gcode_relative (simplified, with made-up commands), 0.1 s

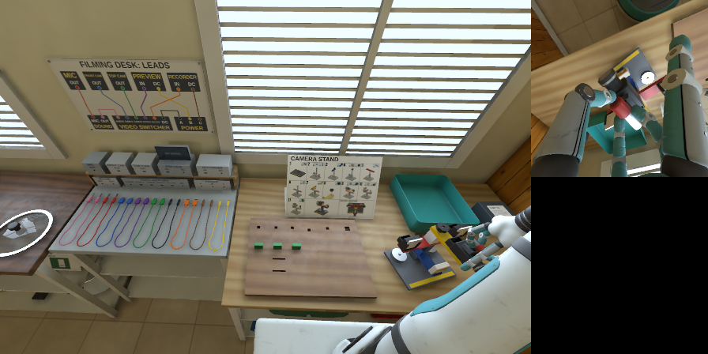R 380 -449 1075, 8 2 -100, 96 26 8, 33, tips 0 -22 145, 100 -32 140, 17 20 146, -16 21 146, -89 -29 145. Base. Camera 22 187 1720, 70 3 -71, 4 -100 0

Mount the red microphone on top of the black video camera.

G91 G1 X0.0 Y0.0 Z5.9 A0.0 B0.0 C0.0 S49.6
M100 (thumb) 0.0 -4.6 -0.1
M100 (index) 4.0 -1.0 -4.0
M100 (middle) 3.2 4.4 -0.3
M100 (ring) -3.2 4.3 -0.3
M100 (little) -9.0 -3.0 -6.0
